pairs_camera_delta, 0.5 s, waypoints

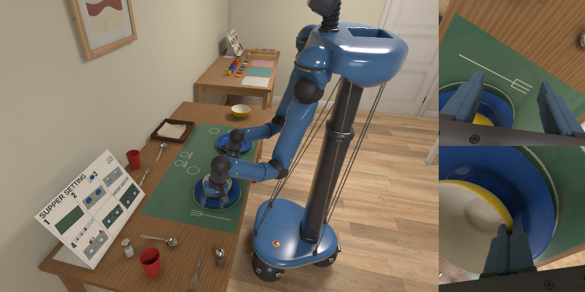R 44 159 1348, -19 93 32, 74 -7 67, 5. L -32 248 1090, -16 79 59, -97 -3 -23, 69. Base. Camera 1719, -1 -83 -56

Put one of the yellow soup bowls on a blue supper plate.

R: position x=+0 y=+0 z=+0 grip=+15 | L: position x=+0 y=+0 z=+0 | base forward=+0 left=+0 turn_left=+0.0
